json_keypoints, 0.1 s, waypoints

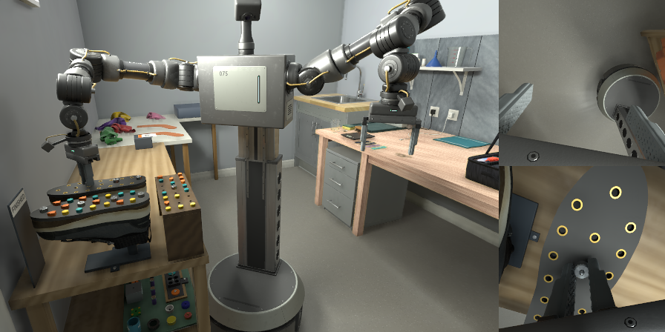R 572 -354 203, 0 0 -100, -26 -96 0, 16. L 366 516 328, 0 0 -100, 0 -100 0, 110. Base. Camera 1237 421 569, -89 -31 -34, -33 95 -1
{"right": {"points": [571.9, -353.4, 323.0, 577.0, -336.3, 203.0, 567.6, -370.9, 203.0]}, "left": {"points": [366.5, 516.3, 447.5, 366.4, 451.2, 327.6, 366.4, 581.2, 327.5]}, "base": [0.0, 0.0, 0.000]}

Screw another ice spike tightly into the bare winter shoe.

{"right": {"points": [572.0, -353.4, 322.0, 576.0, -344.1, 202.0, 568.7, -363.0, 202.0]}, "left": {"points": [366.3, 516.3, 447.5, 366.3, 451.3, 327.6, 366.3, 581.3, 327.5]}, "base": [0.6, 0.0, 0.000]}
